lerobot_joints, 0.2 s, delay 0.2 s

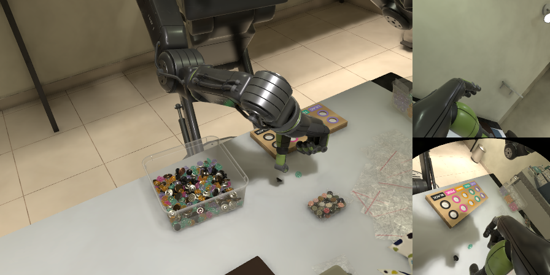R joints 52 -2 -20 59 52 -107 -89, 528 -29 54, 9 0 -100, -47 88 -4, 35, tips 15 10 117, 16 77 108, 6 44 74, -10 40 66, -21 39 59. L joints 38 39 -16 120 46 -44 89, 544 133 390, 38 -92 -11, -91 -35 -22, 96, tips 15 12 123, 21 -106 124, 4 -106 125, -13 -107 122, -28 -104 102. Torso joints 343. Camera 1066 -311 602, -77 15 -62, 26 96 -9
{"right_j1.pos": 52.0, "right_j2.pos": -1.7, "right_j3.pos": -20.4, "right_j4.pos": 58.9, "right_j5.pos": 52.2, "right_j6.pos": -106.5, "right_j7.pos": -89.0, "right_grip.pos": 37, "right_thumb_x.pos": 15.3, "right_thumb_y.pos": 9.7, "right_thumb_z.pos": 116.6, "right_index_x.pos": 16.0, "right_index_y.pos": 76.6, "right_index_z.pos": 108.1, "right_middle_x.pos": 6.1, "right_middle_y.pos": 43.6, "right_middle_z.pos": 74.5, "right_ring_x.pos": -9.8, "right_ring_y.pos": 40.0, "right_ring_z.pos": 65.9, "right_little_x.pos": -21.1, "right_little_y.pos": 39.2, "right_little_z.pos": 59.3, "left_j1.pos": 38.3, "left_j2.pos": 38.6, "left_j3.pos": -15.7, "left_j4.pos": 120.0, "left_j5.pos": 46.2, "left_j6.pos": -44.1, "left_j7.pos": 88.7, "left_grip.pos": 100, "left_thumb_x.pos": 15.0, "left_thumb_y.pos": 12.0, "left_thumb_z.pos": 123.1, "left_index_x.pos": 21.1, "left_index_y.pos": -105.6, "left_index_z.pos": 124.2, "left_middle_x.pos": 4.0, "left_middle_y.pos": -106.2, "left_middle_z.pos": 125.3, "left_ring_x.pos": -12.6, "left_ring_y.pos": -106.9, "left_ring_z.pos": 121.5, "left_little_x.pos": -28.1, "left_little_y.pos": -104.4, "left_little_z.pos": 102.2, "t1.pos": 342.6}

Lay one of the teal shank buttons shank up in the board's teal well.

{"right_j1.pos": 45.5, "right_j2.pos": 5.0, "right_j3.pos": -26.9, "right_j4.pos": 75.4, "right_j5.pos": 55.1, "right_j6.pos": -95.9, "right_j7.pos": -78.5, "right_grip.pos": 16, "right_thumb_x.pos": 17.0, "right_thumb_y.pos": 25.0, "right_thumb_z.pos": 106.8, "right_index_x.pos": 17.7, "right_index_y.pos": 66.4, "right_index_z.pos": 107.7, "right_middle_x.pos": 6.1, "right_middle_y.pos": 43.7, "right_middle_z.pos": 74.4, "right_ring_x.pos": -9.8, "right_ring_y.pos": 40.0, "right_ring_z.pos": 66.0, "right_little_x.pos": -21.7, "right_little_y.pos": 38.9, "right_little_z.pos": 59.3, "left_j1.pos": 38.3, "left_j2.pos": 38.6, "left_j3.pos": -15.7, "left_j4.pos": 119.9, "left_j5.pos": 46.2, "left_j6.pos": -44.1, "left_j7.pos": 88.7, "left_grip.pos": 100, "left_thumb_x.pos": 15.0, "left_thumb_y.pos": 11.9, "left_thumb_z.pos": 123.1, "left_index_x.pos": 21.1, "left_index_y.pos": -105.6, "left_index_z.pos": 124.2, "left_middle_x.pos": 4.0, "left_middle_y.pos": -106.2, "left_middle_z.pos": 125.3, "left_ring_x.pos": -12.6, "left_ring_y.pos": -106.9, "left_ring_z.pos": 121.5, "left_little_x.pos": -28.1, "left_little_y.pos": -104.4, "left_little_z.pos": 102.2, "t1.pos": 342.3}
